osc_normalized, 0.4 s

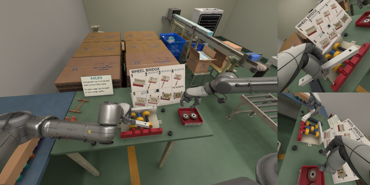R 500 -375 152, 0 0 -100, 56 83 0, 19, tips 15 26 134, 16 76 135, 7 47 80, -10 43 71. L 485 -14 130, 0 -1 -100, -92 38 0, 15, tips 16 -34 134, 25 -65 136, 7 -65 135, -11 -47 60. Base. Camera 137 -17 664, 71 -13 -69, -18 -98 0

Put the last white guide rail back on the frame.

[0.000, -0.005, -0.001, 0.000, 0.000, 0.000, 0.63, 0.000, 0.000, 0.000, 0.000, 0.000, 0.000, 0.000, 0.000, 0.000, 0.000, 0.000, 0.000, -0.225, -0.419, -0.036, 0.002, -0.008, 0.461, 0.99, 0.000, 0.000, 0.000, 0.000, 0.000, 0.000, 0.000, 0.000, 0.000, 0.000, 0.000, 0.000, 0.000, 0.000, 0.000]
